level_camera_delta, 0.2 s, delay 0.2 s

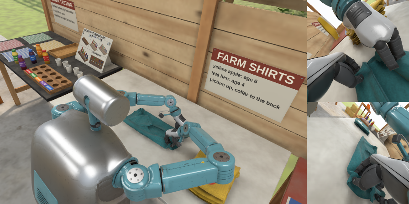R 136 890 792, 1 100 0, -65 0 76, 6, tips 16 39 121, 21 59 124, 4 61 123. L 203 890 870, 1 100 -1, -82 1 58, 6, tips 16 -40 121, 21 -60 124, 4 -62 124. Base. Camera 906, 3 60 80, 100 -4 0

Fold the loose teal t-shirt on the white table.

R497504504499500500494t501511497i499493498m500496500 L494505506500500501494t501492497i499508497m500505499 B500500500
